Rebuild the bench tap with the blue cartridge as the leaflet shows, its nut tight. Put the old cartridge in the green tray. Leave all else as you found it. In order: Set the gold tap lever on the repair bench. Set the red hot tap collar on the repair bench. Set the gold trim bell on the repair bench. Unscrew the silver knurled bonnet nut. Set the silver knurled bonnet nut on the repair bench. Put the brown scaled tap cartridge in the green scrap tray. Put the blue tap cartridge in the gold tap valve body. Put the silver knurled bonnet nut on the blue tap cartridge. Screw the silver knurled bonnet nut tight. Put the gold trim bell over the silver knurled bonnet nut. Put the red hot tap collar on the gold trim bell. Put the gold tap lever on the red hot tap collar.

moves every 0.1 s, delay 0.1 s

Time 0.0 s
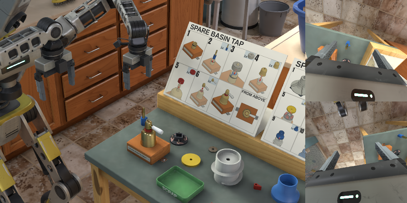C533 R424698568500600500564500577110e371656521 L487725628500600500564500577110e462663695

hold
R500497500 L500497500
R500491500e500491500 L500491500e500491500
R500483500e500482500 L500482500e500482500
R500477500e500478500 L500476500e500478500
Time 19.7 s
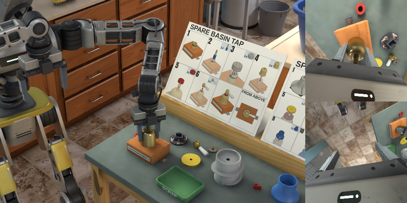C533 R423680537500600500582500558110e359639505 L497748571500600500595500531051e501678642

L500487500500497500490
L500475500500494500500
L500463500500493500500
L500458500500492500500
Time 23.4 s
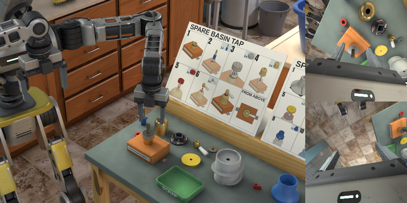C533 R423680537500600500582500558110e359638505 L498735574500600500592500460065e500674646

L496521490500542500500
L499522498499542500500
L500519500499540500500
L500513500500534500500
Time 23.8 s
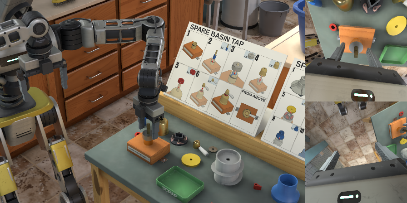C533 R423680537500600500582500558110e359638505 L497744571500600500551500414065e501677642

L500507500500527500500
L500502500500518500500
L500500500499510500500
L500500500500505500500
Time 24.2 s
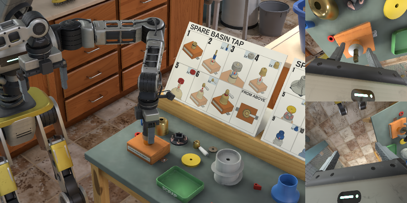C533 R423680537500600500582500558110e359638505 L497746571499600500523500403065e501678642

hold
hold
hold
L500500500499500500460
L500500500499500500460
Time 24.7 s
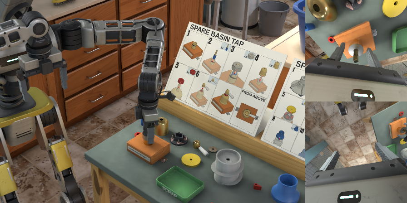C533 R423680537500600500582500558110e359638505 L497746571500600500521500402060e501678642

L500500500500499500460
L500500500500500500490
L500500500500489500490e501495499
L500500500500470500490
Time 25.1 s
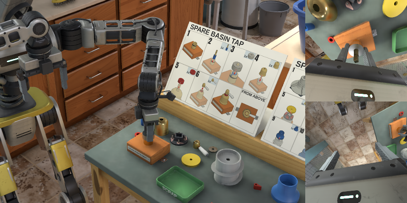C533 R423680537500600500582500558110e359638505 L497746571500600500524500403042e501678642

L500500500500455500500
L500500500500448500500
L500500500500446500500
L500500500500445500500
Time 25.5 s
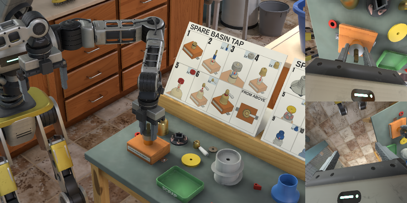C533 R423680537500600500582500558110e359638505 L497746571500600499580500440042e501677642

L500500500500445500500
L500500500500445500500e500499499
L500500500500445500500
L500500500500445500500
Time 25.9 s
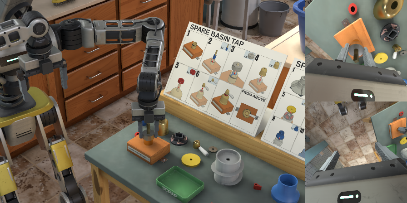C533 R423680537500600500582500558110e359638505 L497746571500600500596500529042e501678642

L500500500500445501500
L500500500500445501500e501497500
L500500500500445501500
L500500500500444500500
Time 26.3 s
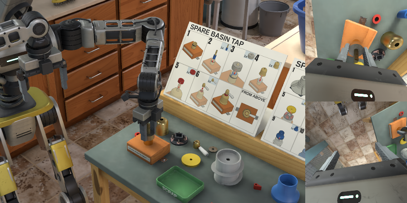C533 R423680537500600500582500558110e359639505 L497746571500600500542500591042e501678642

L500500500500444500500
L500500500500445500500
L500500500500445500500
L500500500500445500500e500499501
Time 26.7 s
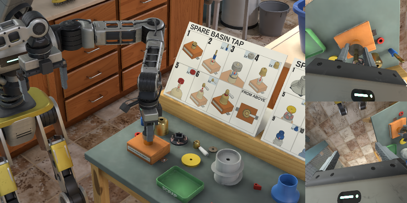C533 R423680537500600500582500558110e359639505 L497746571500600500470500595042e501678642

L500500500500447500500
L500500500500450500500
L500500500500463500500
L500500500500483500500
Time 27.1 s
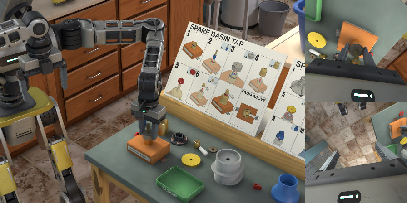C533 R423680537500600500582500558110e359638505 L497746571500600500410500544042e501679642

hold
hold
L500500500500500500512
hold
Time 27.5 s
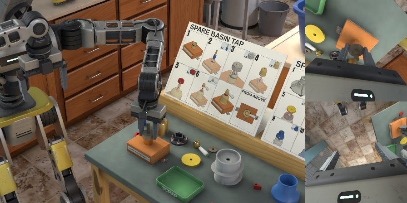C533 R423680537500600500582500558110e359638505 L497746571500600500409500541054e501679642

hold
hold
L500500500500503500500
L500500500500520500500
L500500500500538500500e500498500
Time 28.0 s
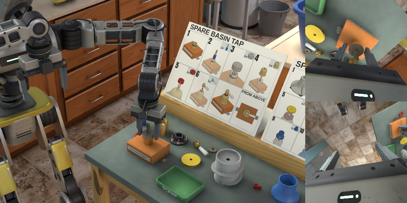C533 R423680537500600500582500558110e359638505 L497746571500600500411500546054e501679642

L500500500500549500500
L500500500500554500500
L500500500500556500500e501497500
L500500500500556500500
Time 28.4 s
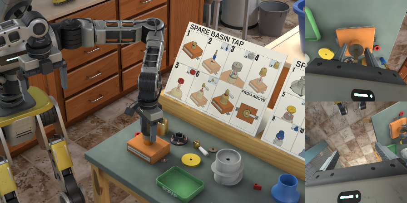C533 R423680537500600500582500558110e359638504 L497746571500600500457500590054e501679642

L500499500500556500500
L500500500500555500500
L500501500500555500500
L500500500500556500500e500498500
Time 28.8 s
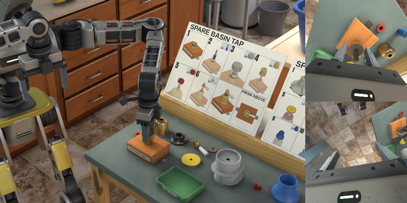C533 R423680537500600500582500558110e359639505 L497746571500600500549500587054e501678642

L500499500500556500500
L500500500500556500500
L500501500500556500500
L500500500500555500500e501497499
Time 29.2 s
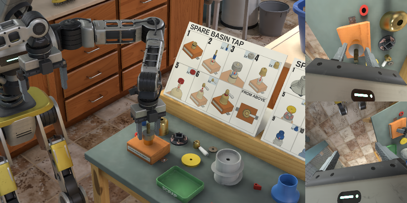C533 R423680537500600500582500558110e359638505 L497746571500600500598500520054e501678642

L500500500500555500500
L500499499500556499500
L500500500500556499500
L500500500500556500500
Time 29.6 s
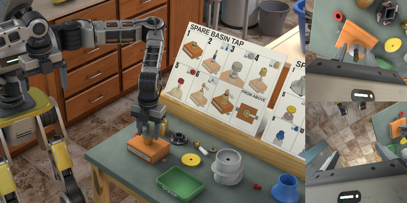C533 R423680537500600500582500558110e359639505 L497746571500600500586500449054e501678642

L500500500500556500500e500498500
L500500500500555500500
L500500500500555500500
L500500500500556500500
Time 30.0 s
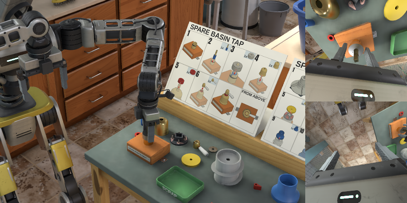C533 R423680537500600500582500558110e359638505 L497746571500600500509500400054e501677642

L500500500500556500500e501497499
L500500500500555500500
L500500500500552500500
L500500500500546500500
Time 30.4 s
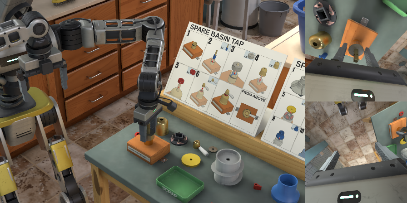C533 R423680537500600500582500558110e359638505 L497746571500600500431500427054e501677642

L500500500499528500500
hold
L500500500500501500500
hold
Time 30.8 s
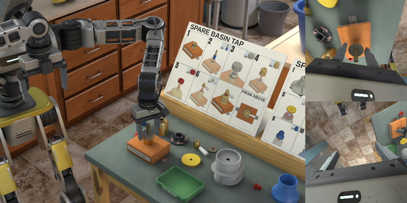C533 R423680537500600500582500558110e359638505 L497746571500600500411500455054e501677642

L500500500500500500460
L500500500500500500460
L500500500500499500460
L500500500500499500490
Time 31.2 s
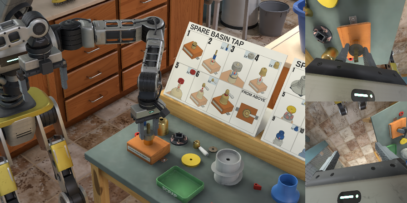C533 R423680537500600500582500558110e359638505 L497746571500600500411500455042e501677642

L500500500500497500490
L500500500500480500490
L500500500500461500500
L500500500500451500500e501497499
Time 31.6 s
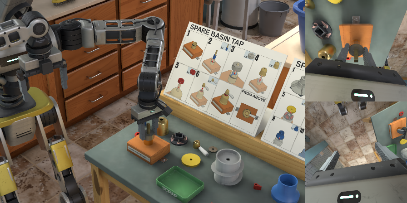C533 R423680537500600500582500558110e359638505 L497746571500600500429500430042e501678642

L500500500500447500500
L500500500500445500500
L500500500500444500500
L500500500500444500500
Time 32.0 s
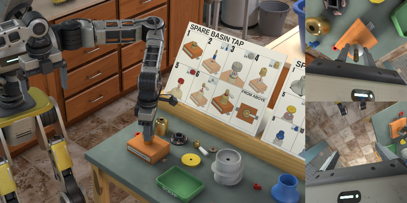C533 R423680537500600500582500558110e359638505 L497746571500600500493500400042e501677642

L500500500500444500500
L500500500500444500500e500499500
L500500500500444500500
L500500500500444500500
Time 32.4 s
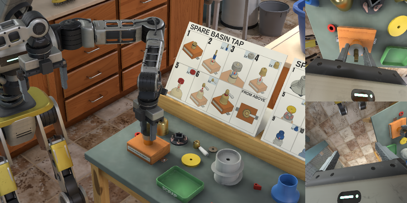C533 R423680537500600500582500558110e359638505 L497746571500600500578500437042e501678642

L500500500500444500500e501498500
L500500500500444500500
L500500500500445500500
L500500500499445500500
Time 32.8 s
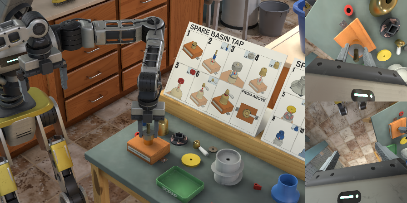C533 R423680537500600500582500558110e359639505 L497745571500600500599500516042e501678642

L500500500499444500500
L500500500500444500500
L500500500500444501500e500499499
L500500500500444501500
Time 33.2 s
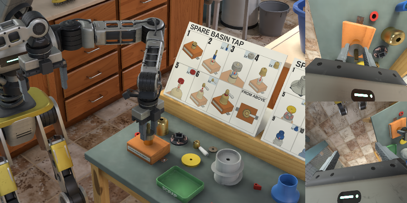C533 R423680537500600500582500558110e359639505 L497745571500600500562500579042e501678642

L500500500500444500500
L500500500500444500500
L500500500500444500500e501497500
L500500500500444500500
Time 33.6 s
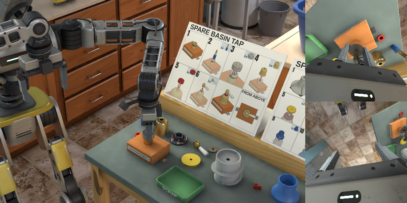C533 R423680537500600500582500558110e359638505 L497745571500600500481500598042e501679642

L500500500500445500500
L500500500500448500500
L500500500500454500500
L500500500500472500500
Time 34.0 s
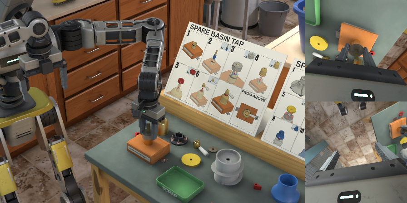C533 R423680537500600500582500558110e359639505 L497745571500600500412500548042e501679642

hold
hold
hold
L500500500500500500512
hold
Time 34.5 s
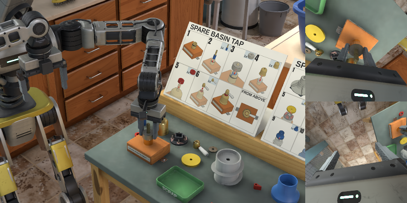C533 R423680537500600500582500558110e359639505 L497745571500600500409500541042e501679642

hold
hold
L500500500500511500500
L500500500500530500500
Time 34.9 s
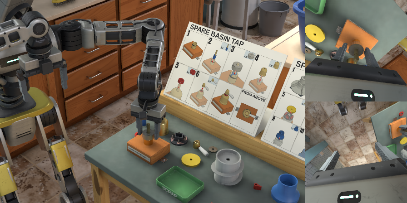C533 R423680537500600500582500558110e359639505 L497745571500600500409500540054e501679642

L500500500500545500500e500498500
L500500500500552500500
L500500500500555500500
L500500500500556500500
